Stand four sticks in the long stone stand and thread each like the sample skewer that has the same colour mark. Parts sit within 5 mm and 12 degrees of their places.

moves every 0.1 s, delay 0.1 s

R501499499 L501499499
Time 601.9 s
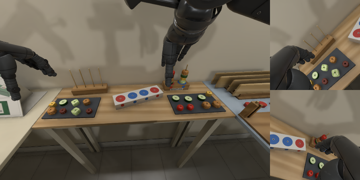C539 R525540319500600500515500599096t515488623i521606624m504606625r487607622l472604602e595516276 L428544311500600500485500401096t515512623i521394624m504394625r487393622l472396602e371532243

R501496499 L501496499
R501490498e498494499 L501490498e500488493
R501482497501500500500e498487498 L501482497501500500500e501476488
R501475497e497481496 L501474497e502466486
R501471497e496478496 L501470497e503462487
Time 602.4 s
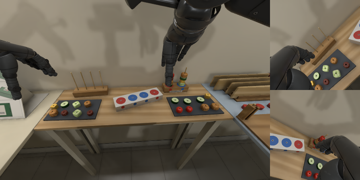C538 R526540321500600501515499599096t515488623i521606624m504606625r487607622l472604602e595517278 L429543314500600501485501401096t515512623i521394624m504394625r487393622l472396602e372529242

R501472498e496477496 L501472499e503463489
R501474500e497477495 L501474500e502466490
R501477501e498478495 L501477501e502469492
R501480501e499480496 L501479501e501472494
R501480500e499480497 L501479500e501472494
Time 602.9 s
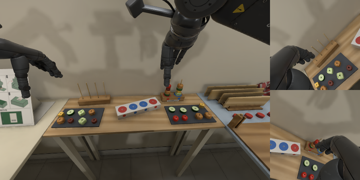C535 R527540328500600500515499599096t515488623i521606624m504606625r487607622l472604602e595519282 L429544320500600500485501401096t515512623i521394624m504394625r487393622l472396602e374525244

R501477500e499478497 L501477500e501470494
R501476501e498477497 L501475500e502469495
R502476501e498477497 L502476501e502469496
R502480501e499479498 L502479501e502472497
R502486501e500483499 L502485501e500477498
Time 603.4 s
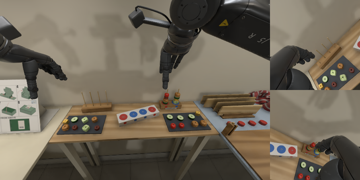C533 R528542333500600500515499599096t515488623i521606624m504606625r487607622l472604602e595522285 L430546325500600501485501401096t515512623i521394624m504394625r487393622l472396602e376523246

R501493501 L501492501499500500500e500486498
R501498500499500500500
hold
L501498499
hold
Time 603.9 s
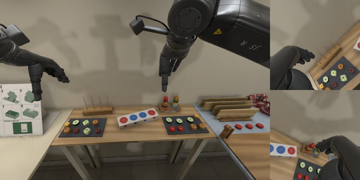C533 R528544334500600500515500599096t515488623i521606624m504606625r487607622l472604602e595523286 L430548326500600500485500401096t515512623i521394624m504394625r487393622l472396602e376523246

hold
hold
Li501500500r500505501
Lm501500500r500528499l501515506
Li502500500m502500500r501559478l505546502
Lr502557452l507562477
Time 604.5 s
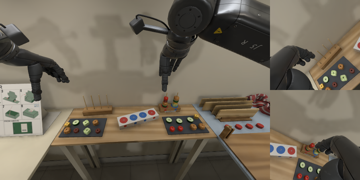C533 R528544334500600500515500599096t515488623i521606624m504606625r487607622l472604602e595523286 L430548326500600500485500401096t515512623i522395624m505394625r487415622l473407607e376523246

Lr503531449l505544453
Lr501506469l502515461
Ll500499480
Ll501499495
Ll501500498
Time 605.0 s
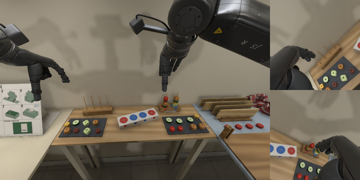C533 R528544334500600500515500599096t515488623i521606624m504606625r487607622l472604602e595523286 L430548326500600500485500401096t515512623i523394624m506394625r490460566l478461561e376523246

Ri498500500m500487500r500495501 Ll501500499
Ri496500500m500461491r500472499l501485506
Ri495500500m501445468r501441477l505454502
Rm502456454r502443452l507438477
Ri498500500m502480462r504470449l505456453
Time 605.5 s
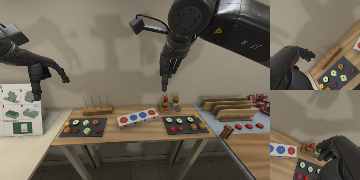C533 R528544334500600500515500599077t515488623i517605624m505554603r487556608l474568608e595523286 L430548326500600500485500401096t515512623i523394624m506394625r490460566l479461560e376523246

Rm501495481l502485461
Rl501501480
Rl501501495
Rr500500499
Rl500500499 L500499500
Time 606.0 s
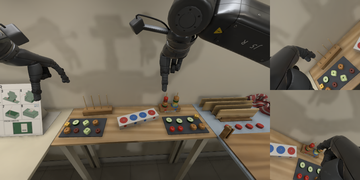C533 R528544334500600500515500599072t515488623i515606624m506543575r490540566l479539561e595523286 L430548326500600500485500401096t515512623i523394624m506394625r490460566l479461560e376523246

L496500502501499498500
L491501503501497496500e494512498
L486502505501496493500e492516496
L484503506501495492500e491519496
L482506508501495490500e490525499
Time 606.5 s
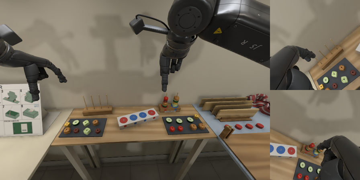C532 R528544334500600500515500599072t515488623i515606624m506543574r490540566l478539560e595523286 L425549328509600501490502401096t515512623i523394624m506394625r490460566l479461560e373529245

L482510510500495489500e490530501
L483513513500496488500e490534504
L486517515499497487500e491537507
L491519518499498487500e493538513
L498522521499499487500e496539519
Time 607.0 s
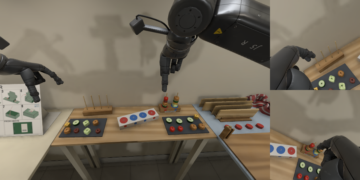C532 R528544334500600500515500599072t515488623i515606624m506543574r490540566l478539560e595523286 L418556335530595502497503400096t515512623i523394624m506394625r490460566l479461560e368546248

L507522524498501488500e500536524
L516522526498503490500e503535530
Re499499500 L524521527498504492500e507529534
L532518528498506493500e510523538
L539515529499507495500e514515542
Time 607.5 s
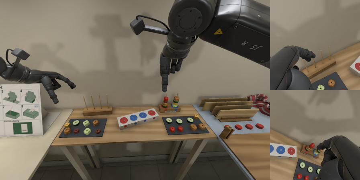C533 R528544334500600500515500599072t515488623i515606624m506543574r490540566l478539560e596523286 L426567347546589497492501400096t515512623i523394624m506394625r490460566l479461560e370562263

L545513528499508497500e517510543
L544508524500508500500e518504539
L544504520500508502500e519498537
L543502517501508504500e520491535
L541500514502507505500e519488530
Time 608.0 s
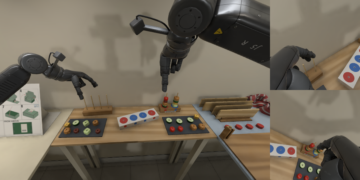C533 R528544334500600500515500599072t515488623i515606624m506543574r490540566l478539560e595523286 L448572359545589489478499403096t515512623i523394624m506394625r490460566l479461560e380563283

L536497511503506506500e519487527
L531497508503505506500e517487522
L526497506502504506500e515487518
L521496505502503505500e511487512
L515497503502502504500e509490510
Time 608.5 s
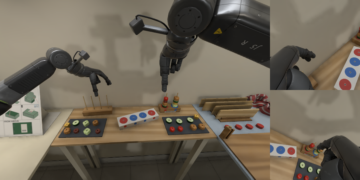C533 R528545334500600500515500599072t515488623i515606624m506543574r490540566l478539560e595523286 L462572364534593488469499405096t515512623i523394624m506394625r490460566l479461560e387557294

L509497501
L504499499501501501500
L502497499
hold
hold
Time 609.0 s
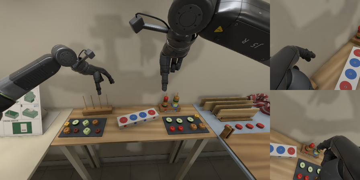C533 R527544333500600500515500599072t515488623i515606624m506543574r490540566l478539560e595522286 L464570365533594489468500405096t515512623i523394624m506394625r490460566l479461560e389555295

hold
hold
hold
L501498497
L501497497
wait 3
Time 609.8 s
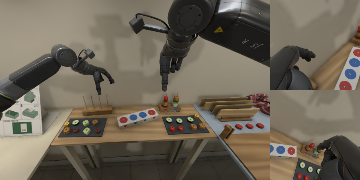C533 R528544333500600500515500599072t515488623i515606624m506543574r490540566l478539560e595522286 L464570364533594489468500405096t515512623i523394624m506394625r490460566l479461560e389555295

R508505503501498502500t500503501i500497501 L500499500500497501500t500497501i500506501m500503500
R517513507501496504500t500509502i500492502 L499500501501493503500t500491501i500512501m500509500
R530523512501494507500t500511501i500489501 L499501502501488505500t500488501i500514500m500512500
R539529516501491509500t500511500i500487500 L499502503501484507500t500488500i501512500m500512500
R545533519501490511500t500510500i500489500 L497502504501482507500t500489500i501512500m500512500
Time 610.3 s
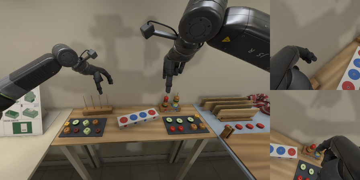C533 R535550337494600500509500600056t515498625i515595626m506543574r490540566l478539560e607533283 L463571366529595493479500402079t515501624i523409625m506405625r490460566l479461560e390554296

R545534519501490511500t500511500i500488500 L496502505501482507500t500488500i500513500m500512500
R544534519500490511500t500512500i500494500 L495502505501482508500t500486500i500512500m500512500
R543534519500490511500t500509500i500495500 L495502505500481508500t500488500i500512500m500512500
R543533519500490511500t500503500i500496500 L495501506500481508500t500490500i500512500m500512500
R542532519500490510500t500502500 L495502506499481507500t500491500i500512500m500512500e516489512
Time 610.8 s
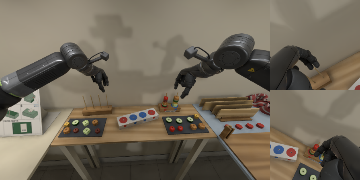C533 R555567348476597498491500600034t515514625i515581625m506543574r490540566l478539560e623553272 L460572369518598502511500401041t515482624i524429625m506424625r490460566l479461560e394551300

R535526516500492508500t500507499i500492499m500500499r500500499l500500499 L496502506498481508500t500490500i500510500m500512500
R524518511500495506500t500500499i500499500m500500499r500500501 L495502506498482507500t500490500m500511500
R513509505500497503500t500499500m500501500r500500501 L495503505498482507500t500490500m500505500
Rm500500501l501500500 L494503505498483507500t500496500m500503500
L496502504497486506500t500498500i500501500
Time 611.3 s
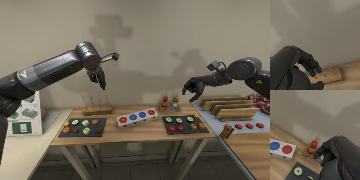C533 R568578354466594494480499598030t515515624i515578625m506544574r490540567l478539559e626560268 L457574372505600502542500409013t515468625i524441625m506439626r490460566l479461560e402546306

L497501503498490504500t500495498i499503499m500504498r500500499l500500499
L498500501499494502500t500498500i500501500m500501500r501500500
Li500499500r501500500
Lr500500501
Lr499500500
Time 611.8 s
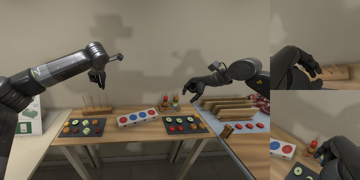C533 R568577354466594494480499598031t515515624i515578625m506544575r490540567l479539559e626560268 L455575374500600500553500415009t515465625i524441625m506441626r490460566l479461559e406546308

hold
hold
hold
R499498498 L499499500
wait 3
B500499501
B499492506
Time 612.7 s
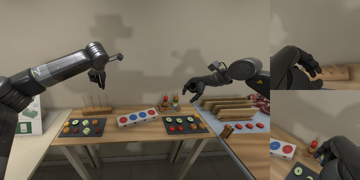C533 R568577353466594494480499598031t515515624i515578625m506544575r490540567l479539559e626559269 L455575374500600500553500415009t515465625i524441625m506441626r490460566l479461559e406546308

B499478516
B499464526
L507497497 B499455532
B498454532
B498460528
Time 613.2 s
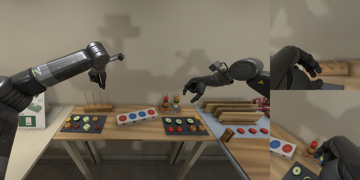C533 R569577353466594494480499598031t515515624i515578625m506544575r490540567l479539559e629560269 L456575374500600500553500415009t515465625i524441625m506441626r490460566l479461559e408545307

B499471521
hold
hold
hold
hold
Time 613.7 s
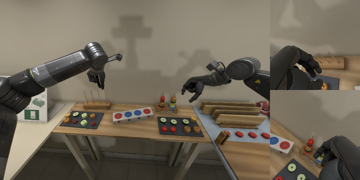C533 R566577354466594494480499598031t515515624i515578625m506544575r490540567l479539559e625559269 L454575374500600500553500415009t515465625i524441625m506441626r490460566l479461559e404546307

hold
hold
hold
hold
hold
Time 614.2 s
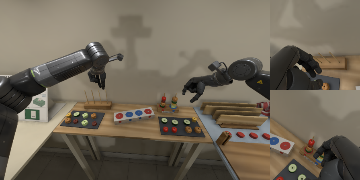C533 R568577353466594494480499598031t515515624i515578625m506544575r490540567l479539559e626559269 L455575374500600500553500415009t515465625i524441625m506441626r490460566l479461559e405546308

L496505507500498500500t500496500i500502500m500503500
L495511517500496500500t500494500i500505500m500505500
L493519530500494500500t500494500m500506500
R501499499 L489525539500492500500t500495500i500505500m500506500
L486529544501491500500i500504500m500502499
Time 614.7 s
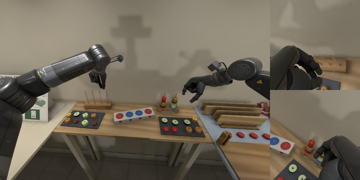C533 R568577353466594494480499598031t515515624i515578625m506544575r490540567l479539559e626559269 L453580383500600499558500418000t515460625i524445625m506447626r490460566l479461559e411549311

L485529543501491500500t501490496i499504498m500504497r500500499
L488523535501493500500t502478490i497510495m499510494r500500497l500500498
L492515524501495500500t503475488i497511495m499512494l501500497
L495507512t502486495i498507498m500507497r500500497l501499497
Lt500496499i500502500m501501500r500500497l501499498
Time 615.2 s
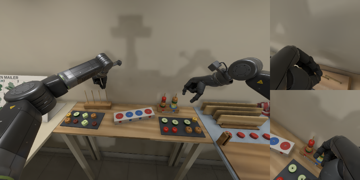C533 R568577353466594494480499598031t515515624i515578625m506544575r490540567l479539559e626559268 L447592400500600499567499426000t515453623i523447625m504452623r490460563l479460557e420553315

Lt500501500i500501500m501498501r500500497l500500498
Lr500500497l500500498
Lr500499498
Lt498515500i498500499
Lt498516501
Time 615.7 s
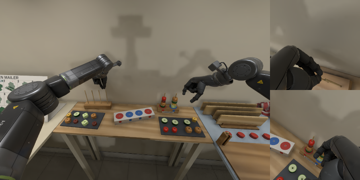C533 R568577353466594494480499598031t515515624i515578625m506544575r490540567l479539559e626559268 L447592400500600500568500426000t516456623i524447626m505450625r490460559l479460554e420554316

Li498501499
Lm501501499
Lm501501500
hold
hold
hold
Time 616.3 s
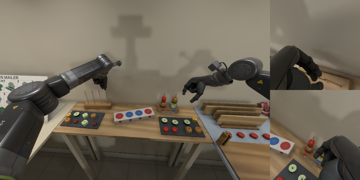C533 R568577353466594494480499598031t515515624i515578625m506544575r490540567l479539559e626559268 L447592400500600500568500426007t514471624i521448624m506451625r490459559l479460554e420554316

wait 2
L502507501500499500500e505501502
L505515503e508505503
L505521502e506508502
L502520500
L501518497
L502515495
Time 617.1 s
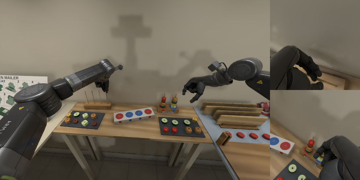C533 R568578353466594494480499598031t515515624i515578625m506544575r490540567l479539559e626560268 L449601401500600500568500427007t514471624i521448624m506451625r490459559l479460554e421558316

hold
L500502498
hold
L500499499
hold
